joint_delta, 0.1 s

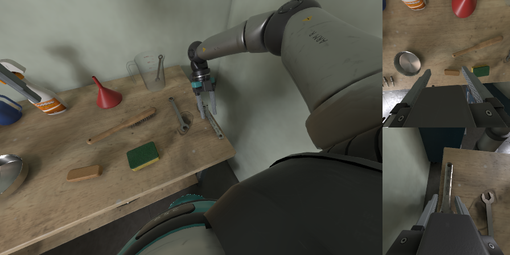R joints 92 34 -123 68 -59 92 26, 366 -228 20, -57 -1 -82, 0 100 -1, 43. L joints 108 57 -90 96 -79 104 -140, 409 261 235, 0 0 -100, 0 -100 0, 80. Torso joints 276. Camera 75 -27 433, 51 -21 -83, -39 -92 0

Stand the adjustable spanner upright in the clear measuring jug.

R492497500494498495497500
